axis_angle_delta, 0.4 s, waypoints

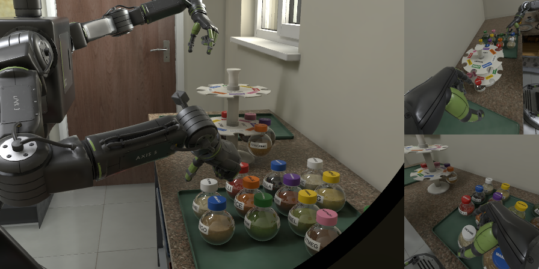R 429 -262 127, -20 54 -82, 94 34 -1, 60, tips 15 -4 124, 15 97 126, 6 44 74, -10 40 66, -21 39 60. L 513 378 340, -26 -22 -94, -64 77 0, 48, tips 15 -4 124, 15 -89 126, 7 -43 74, -10 -40 66, -22 -39 59. Base. Camera 264 -1141 489, 16 94 -29, 99 -17 0

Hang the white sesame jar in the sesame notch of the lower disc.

right position: 0.2 0.2 -1.6; rotation: -0.33 -0.85 0.42 0.2; gripper: 4.0; thumb: 0.0 1.5 0.0; index: 0.0 -1.2 0.0; middle: 0.0 0.0 0.0; ring: 0.0 0.0 0.0; little: 0.0 0.0 0.0
left position: 0.0 0.0 0.0; gripper: 4.7; thumb: 0.0 0.1 0.0; index: 0.0 -0.1 0.0; middle: 0.0 0.0 -0.1; ring: 0.0 0.0 0.0; little: 0.1 0.0 -0.1
base: 0.0 0.0 0.0
